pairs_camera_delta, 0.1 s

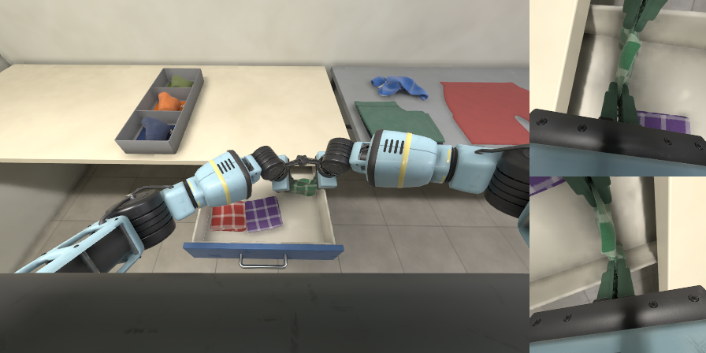R 186 12 689, -1 31 95, 0 -95 31, 3. L 93 17 704, 42 26 87, 1 96 -29, 4. Base. Head 0 54. Camera 1351, 0 -59 -81

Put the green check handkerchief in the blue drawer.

R: position x=-1 y=+16 z=-1 grip=+2 | L: position x=+0 y=+14 z=+0 rotation rx=-0.1 ry=+0.0 rz=+0.0 grip=+2
